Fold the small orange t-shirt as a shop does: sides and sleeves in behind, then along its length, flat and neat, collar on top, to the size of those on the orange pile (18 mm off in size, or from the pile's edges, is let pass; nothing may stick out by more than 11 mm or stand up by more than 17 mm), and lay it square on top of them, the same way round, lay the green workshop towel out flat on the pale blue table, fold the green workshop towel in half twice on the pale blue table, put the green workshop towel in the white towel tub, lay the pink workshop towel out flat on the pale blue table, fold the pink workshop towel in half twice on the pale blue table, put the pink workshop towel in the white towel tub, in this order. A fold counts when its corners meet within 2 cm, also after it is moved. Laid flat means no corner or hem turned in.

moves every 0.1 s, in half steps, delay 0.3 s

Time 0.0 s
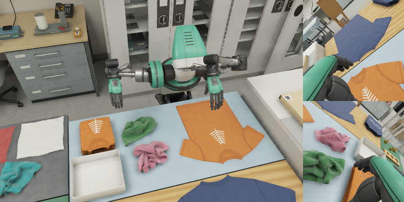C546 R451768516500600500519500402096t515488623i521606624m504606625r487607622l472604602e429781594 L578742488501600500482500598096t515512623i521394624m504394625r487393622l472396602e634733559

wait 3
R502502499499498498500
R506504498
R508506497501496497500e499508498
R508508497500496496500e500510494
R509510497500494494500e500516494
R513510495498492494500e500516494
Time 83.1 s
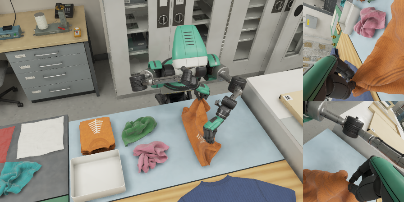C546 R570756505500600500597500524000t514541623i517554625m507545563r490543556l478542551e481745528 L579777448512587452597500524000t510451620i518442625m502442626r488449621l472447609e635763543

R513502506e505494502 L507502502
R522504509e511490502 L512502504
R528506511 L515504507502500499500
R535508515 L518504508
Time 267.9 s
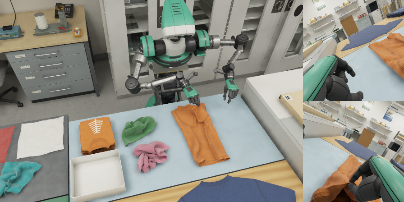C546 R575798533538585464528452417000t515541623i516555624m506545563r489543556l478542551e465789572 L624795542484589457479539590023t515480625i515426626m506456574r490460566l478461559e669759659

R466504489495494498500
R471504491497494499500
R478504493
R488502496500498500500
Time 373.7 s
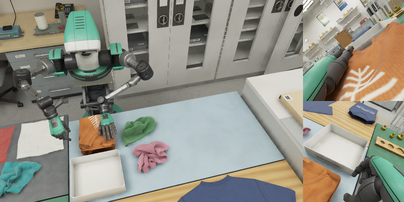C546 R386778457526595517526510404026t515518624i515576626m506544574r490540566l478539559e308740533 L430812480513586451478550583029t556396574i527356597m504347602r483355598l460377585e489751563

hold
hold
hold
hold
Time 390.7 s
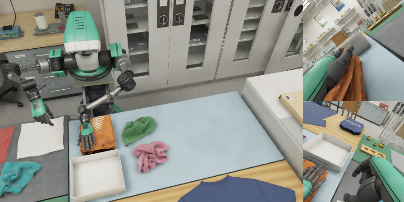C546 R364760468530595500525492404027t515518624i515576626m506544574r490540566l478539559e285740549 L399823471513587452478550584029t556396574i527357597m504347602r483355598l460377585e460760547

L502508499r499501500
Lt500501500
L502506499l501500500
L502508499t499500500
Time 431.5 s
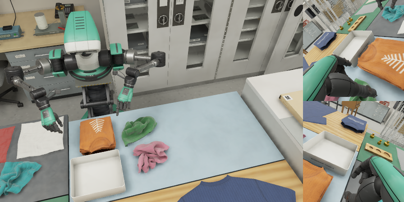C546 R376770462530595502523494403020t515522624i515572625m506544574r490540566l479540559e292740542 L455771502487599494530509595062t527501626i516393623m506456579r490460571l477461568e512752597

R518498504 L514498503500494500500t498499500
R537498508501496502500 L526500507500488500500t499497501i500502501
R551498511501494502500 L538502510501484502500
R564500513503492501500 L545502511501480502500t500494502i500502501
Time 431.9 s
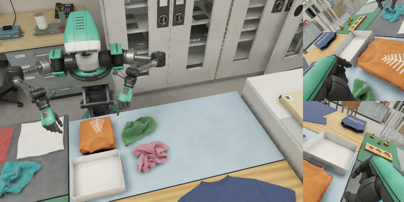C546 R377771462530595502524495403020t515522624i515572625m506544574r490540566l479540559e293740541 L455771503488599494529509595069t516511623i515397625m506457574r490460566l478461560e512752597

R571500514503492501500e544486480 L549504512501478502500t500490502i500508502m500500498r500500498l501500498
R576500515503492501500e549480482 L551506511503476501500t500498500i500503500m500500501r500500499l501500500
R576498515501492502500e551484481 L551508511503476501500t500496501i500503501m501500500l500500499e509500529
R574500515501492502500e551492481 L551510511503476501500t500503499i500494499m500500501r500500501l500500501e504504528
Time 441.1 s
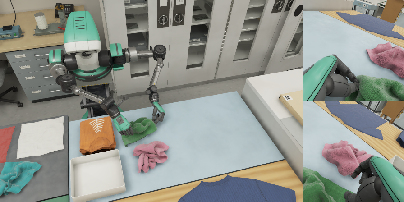C546 R467794476521597514556500417020t515522624i515572625m506544574r490540566l479540559e373753537 L504814508465566433411500546000t515459626i517448626m506457574r490460566l479461560e514765634

Lt504467485i505530484m500500497r500500497l501500497
Lt505467485m500500497r500500497l501499497
Lm500500497r500500497l501500498
Lm500500497r500500497l500500498
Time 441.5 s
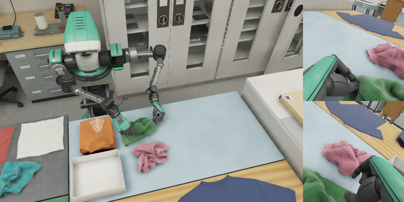C546 R467794476521597514556500417020t515522624i515572625m506544574r490540566l479540559e373753537 L504814508465566433411500546000t512458625i517451625m506457572r490460563l479461557e514765634

Li505528484m500500497r500500497l500500498
Lm500500497l500500498
Lm500500497r500499498l500499498
Li504518489m500500497
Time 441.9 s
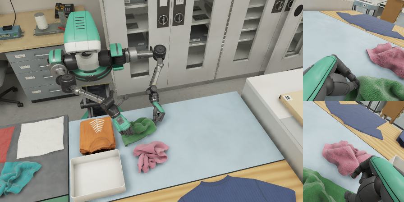C546 R467794476521597514556500417020t515522624i515572625m506544574r490540566l479540559e373753537 L504814508465566433411500546000t510456625i518452625m506456568r490460560l479461554e514765634

Lt509477489m500500497r500499498l500499499
Lr499499499l500499499
Lm500500498r499499499
Lr499498499l500499499
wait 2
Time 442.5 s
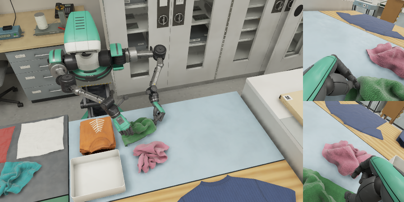C546 R467794476521597514556500417020t515522624i515572625m506544574r490540566l479540559e373753537 L504814508465566433411500546000t508449622i519462621m506453565r490457556l478458551e514765634

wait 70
L501498502t510478490
L502498506t509485494i502510495m500501500r500501502l500501501
L503496509502498499500t508502500i499494502m500503504r500501504l501502505
L504496511t507508502i498489504m500504507r501503507l501501505
L504496511t507514503i497483504r500502507l501502507
L507496512t507510503i497486504m500501504r500501505
L506496511t507515503i497481504m500500502
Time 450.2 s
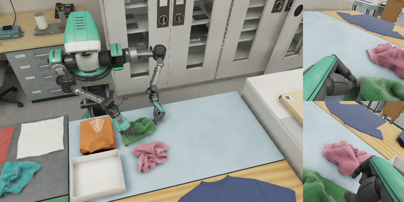C546 R467794476521597514556500417020t515522624i515572625m506544574r490540566l479540559e373753537 L505814509466566433411500546000t508450621i519460621m506455567r490458559l478460554e514765636

L506496511t507511503i497485505m500499502r500500501
L503496509t507515503i497482504r500500501
L503496509t504506502i499493502
Lt501508500i499491500
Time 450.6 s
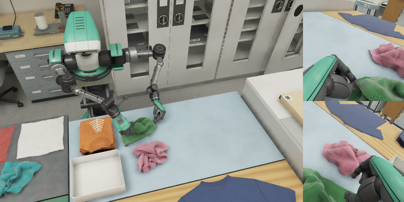C546 R467794476521597514556500417020t515522624i515572625m506544574r490540566l479540559e373753537 L506813512466566433411500546000t508457622i518453622m506457573r490460565l479461559e513765638

L502498506t501502500i500497500
L501498504t500507500i499493500
L501498504t500508500i499491500
hold
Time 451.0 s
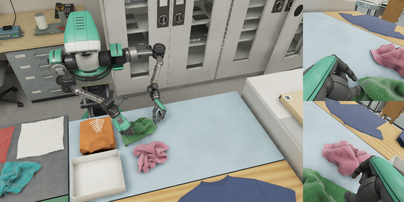C546 R467794476521597514556500417020t515522624i515572625m506544574r490540566l479540559e373753537 L506812513466566433411500546007t515469624i515438625m506456574r490460566l479461559e513766640

Li500496500
hold
hold
hold
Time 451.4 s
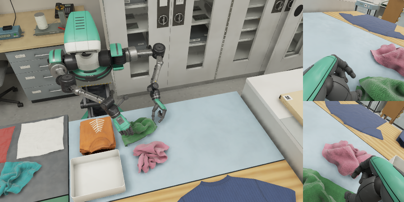C546 R467794476521597514556500417020t515522624i515572625m506544574r490540566l479540559e373753537 L507812514466566433411500546020t515477624i515429625m506456574r490460566l479461559e513766640

hold
L502494499504500499500
L503490497509502495500t500499500i500502500
L504486492514502493500t501495499i501505499r500500499
L505484490520500491500t501498500i500501500r500499500
L503482486524500489500t500497500i500502500
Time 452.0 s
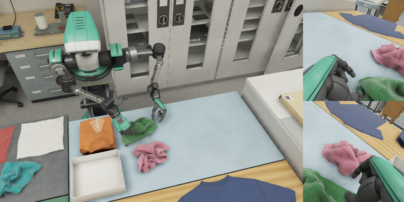C546 R467794476521597514556500417020t515522624i515572625m506544574r490540566l479540559e373753537 L507811513467568435411500546020t515477624i515429625m506456574r490460566l479461559e513765640

L500482483525502487500t501491498i501509498m500500498r500500498l500499498
L495484481527502486500t500499500i500501500m500500501r500501500l500499500
L494486479527500486500t500495499i500505499m500500499r500500499l500500499
L491486476527500486500t499505501i499496501m500500501r500500501l500500501
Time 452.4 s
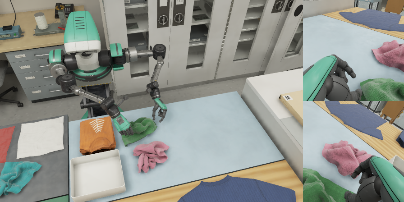C546 R467794476521597514556500417020t515522624i515572625m506544574r490540566l479540559e373753537 L508809511472580446412500547011t515472624i516434625m506456573r490459565l479461559e515764633

L488488474527500486500
L487492477525500487500t500504501i499497501
L486496480523500487500
L487504481519500489500
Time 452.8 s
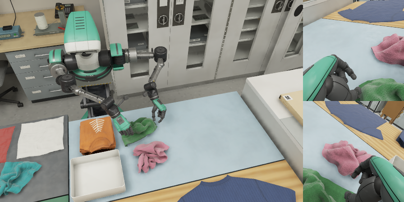C546 R467794476521597514556500417020t515522624i515572625m506544574r490540566l479540559e373753537 L507807507480590462412500547013t515473624i516433625m506456574r490460566l478461559e516762621

L487514483516500492500e495488453
L493524488511500494500e496490465
L498524494505500496500
L500526500
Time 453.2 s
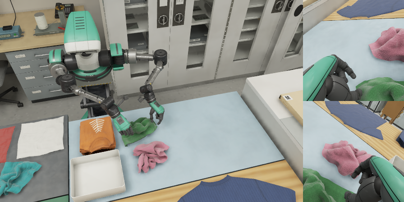C546 R467794476521597514556500417020t515522624i515572625m506544574r490540566l479540559e373753537 L505808504487596476412500547015t515474624i515432625m506456574r490460566l478461559e515760610

L500522500
L498518501
L498514501
hold
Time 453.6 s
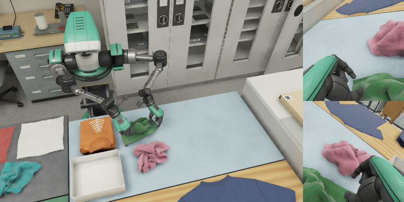C546 R467794476521597514556500417020t515522624i515572625m506544574r490540566l479540559e373753537 L504813503489597478412500547015t515474624i515433625m506456574r490460566l478461559e515759607

L500504500
hold
hold
L500502500503500503500t499500501
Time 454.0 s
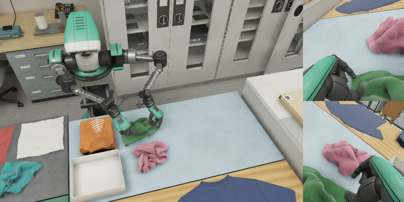C546 R467794476521597514556500417020t515522624i515572625m506544574r490540566l479540559e373753537 L504815503488597478412500547014t515474624i515433625m506456574r490460566l478461559e515760607

L502504499507502512500
L503506497509504518500
L503506497509506520500
L501504497507506514500
Lt500501500
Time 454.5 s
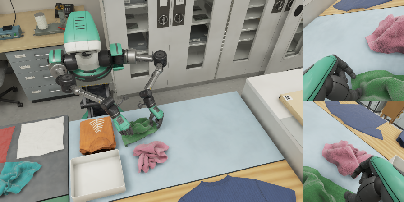C546 R467794476521597514556500417020t515522624i515572625m506544574r490540566l479540559e373753537 L504815503482597481412492548013t515473625i515433625m506456574r490460566l478461559e515760607

L498504501
L498504501500500500500t500502499
hold
Lt499502500
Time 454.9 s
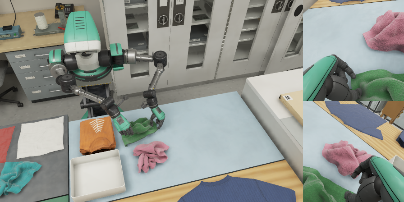C546 R467794476521597514556500417020t515522624i515572625m506544574r490540566l479540559e373753537 L504816503475596485414485550013t515473625i515433625m506456574r490460566l478461559e515759606

Lt499502500
hold
L498504501t500498500i500503500
Lt501490498i502511497m500500498r500500498l501500499
Lt502482495i503518494m500500497r500500497l501500497
Lt501482495i502517494m500500497r500500497
L499502498t500486496i501511496m500500497r500500497l501500497
L499504498t501487496m500500497r500500497
